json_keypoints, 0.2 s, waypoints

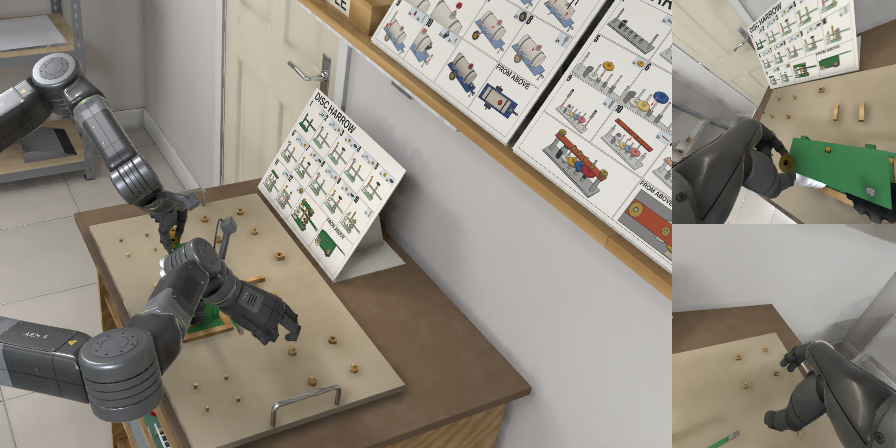R 562 -243 152, 29 30 -91, 71 -71 0, 69, tips 15 5 124, 24 89 125, 6 89 125, -10 41 66, -21 39 60. L 483 51 162, 0 0 -100, -73 -68 0, 11, tips 14 -29 124, 15 -64 125, 6 -45 63, -11 -43 56, -22 -41 51. Base. Camera 64 -1255 1157, 43 70 -56, 88 -46 9
{"right": {"points": [526.9, -278.2, 260.9, 530.4, -211.2, 151.9, 593.2, -274.2, 151.5], "thumb": [15.1, 4.7, 124.5], "index": [23.8, 88.7, 125.4], "middle": [6.4, 88.7, 125.0], "ring": [-9.7, 40.5, 65.8], "little": [-21.5, 38.6, 59.9]}, "left": {"points": [483.4, 51.2, 282.0, 471.7, 40.8, 162.0, 494.4, 61.9, 162.0], "thumb": [14.0, -28.8, 123.9], "index": [15.0, -64.4, 125.1], "middle": [6.4, -45.2, 62.6], "ring": [-10.5, -42.5, 56.0], "little": [-22.0, -41.3, 51.1]}, "base": [0.0, 0.0, 0.000]}

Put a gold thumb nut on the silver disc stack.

{"right": {"points": [526.9, -278.1, 260.9, 530.2, -211.0, 151.9, 593.4, -274.4, 151.5], "thumb": [15.3, 4.4, 124.4], "middle": [6.4, 88.5, 125.1], "ring": [-9.7, 40.5, 65.7], "little": [-21.4, 39.0, 59.3]}, "left": {"points": [483.7, 50.8, 277.3, 476.0, 44.2, 157.3, 490.6, 57.8, 157.3], "thumb": [15.9, -46.8, 118.1], "index": [18.4, -47.0, 118.9], "middle": [6.4, -44.5, 62.4], "ring": [-10.8, -42.8, 55.7], "little": [-21.4, -40.9, 51.4]}, "base": [-0.1, 0.0, 0.000]}
